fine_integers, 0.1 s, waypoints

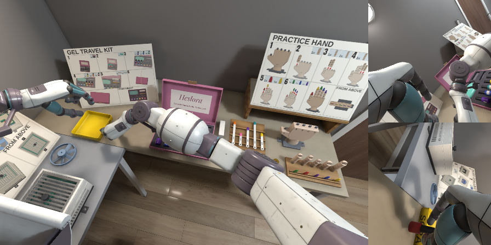R 495 453 56, 40 68 -62, -86 51 0, 9, tips 21 37 153, 23 79 155, 9 54 93. L 441 456 265, 35 -24 -91, -75 51 -42, 19, tips 21 -30 153, 23 -85 155, 8 -54 93. Base. Head 13 54. Camera 120 16 743, 57 13 -81, 22 -98 0
49511,45331,5560,-11401,19933,5518,893,2141,3738,15320,2322,7928,15470,866,5413,9283,44111,45642,26474,-13435,25503,-5669,1867,2099,-3046,15330,2275,-8504,15497,844,-5402,9283,0,0,0,2238,9494

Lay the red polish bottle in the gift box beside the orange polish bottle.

49584,45451,5359,-11412,19940,5532,29,2146,4642,15158,2460,7009,15305,866,5415,9086,44130,45620,26411,-13460,25548,-5596,1921,2115,-3055,15332,2254,-8434,15489,889,-5472,9235,-62,-61,-5,2247,9463
